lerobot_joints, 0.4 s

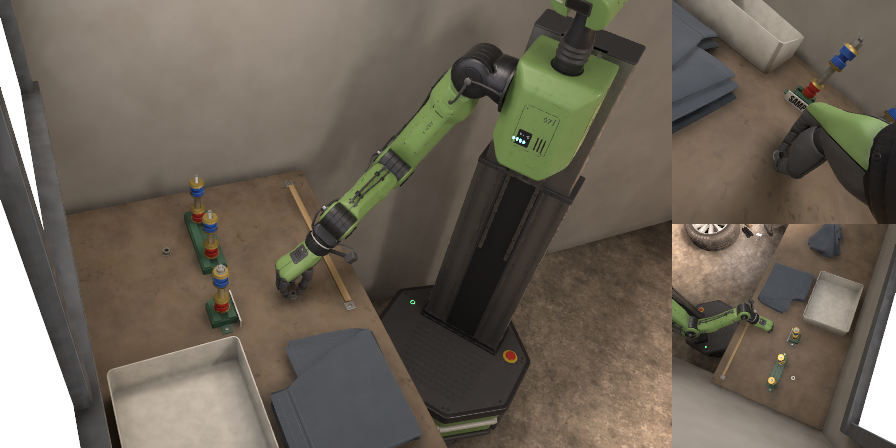R joints 5 21 99 -73 36, 507 -328 815, 0 0 -100, 84 -54 0, 4, tips 15 32 124, 16 60 125, 6 43 72, -10 40 64. Torso joints 741. Base. Camera 1356 154 2109, -62 -29 -73, -53 84 11
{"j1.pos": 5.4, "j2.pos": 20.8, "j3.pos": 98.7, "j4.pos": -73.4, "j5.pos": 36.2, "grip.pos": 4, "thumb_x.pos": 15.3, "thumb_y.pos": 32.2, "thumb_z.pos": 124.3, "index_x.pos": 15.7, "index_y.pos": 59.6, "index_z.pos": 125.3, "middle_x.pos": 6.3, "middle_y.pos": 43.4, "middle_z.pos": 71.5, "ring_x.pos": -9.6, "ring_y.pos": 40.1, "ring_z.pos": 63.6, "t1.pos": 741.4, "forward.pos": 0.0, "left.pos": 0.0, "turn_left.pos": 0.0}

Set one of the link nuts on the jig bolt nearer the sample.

{"j1.pos": 7.7, "j2.pos": 22.7, "j3.pos": 99.6, "j4.pos": -77.9, "j5.pos": 38.9, "grip.pos": 0, "thumb_x.pos": 16.2, "thumb_y.pos": 44.8, "thumb_z.pos": 120.4, "index_x.pos": 17.5, "index_y.pos": 48.6, "index_z.pos": 121.6, "middle_x.pos": 6.3, "middle_y.pos": 43.6, "middle_z.pos": 66.9, "ring_x.pos": -9.6, "ring_y.pos": 40.2, "ring_z.pos": 58.9, "t1.pos": 741.5, "forward.pos": 0.0, "left.pos": 0.0, "turn_left.pos": 0.0}
